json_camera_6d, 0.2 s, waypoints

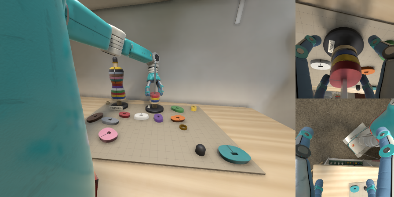R 319 -124 -191, -12 99 -2, -63 -6 77, 126, tips 0 -73 123, 72 0 123, 0 72 123, -72 0 123. L 39 -28 613, 5 100 0, 63 -3 78, 95, tips 0 59 123, 58 0 123, 0 -50 125, -50 0 125. Base. Head 56 18. Camera 261, 0 -95 -31
{"right": {"position": [0.319, -0.124, -0.191], "rotation": [-0.768, -0.101, -0.632, -0.629, -0.060, 0.775], "gripper": 0.126, "thumb": [0.000, -0.073, 0.123], "index": [0.072, 0.000, 0.123], "middle": [0.000, 0.072, 0.123], "ring": [-0.072, 0.000, 0.123]}, "left": {"position": [0.039, -0.028, 0.613], "rotation": [-0.776, 0.038, 0.630, 0.629, -0.030, 0.777], "gripper": 0.095, "thumb": [0.000, 0.059, 0.123], "index": [0.058, 0.000, 0.123], "middle": [0.000, -0.050, 0.125], "ring": [-0.050, 0.000, 0.125]}, "base": [0.000, 0.000, 0.000], "head": [0.969, 0.318]}

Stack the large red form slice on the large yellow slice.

{"right": {"position": [0.319, -0.124, -0.192], "rotation": [-0.768, -0.101, -0.632, -0.629, -0.060, 0.775], "gripper": 0.126, "thumb": [0.000, -0.073, 0.123], "index": [0.072, 0.000, 0.123], "middle": [0.000, 0.072, 0.123], "ring": [-0.072, 0.000, 0.123]}, "left": {"position": [0.039, -0.028, 0.613], "rotation": [-0.776, 0.038, 0.629, 0.629, -0.031, 0.777], "gripper": 0.101, "thumb": [0.000, 0.059, 0.123], "index": [0.059, 0.000, 0.123], "middle": [0.000, -0.056, 0.124], "ring": [-0.055, 0.000, 0.125]}, "base": [0.000, 0.000, 0.000], "head": [0.967, 0.320]}
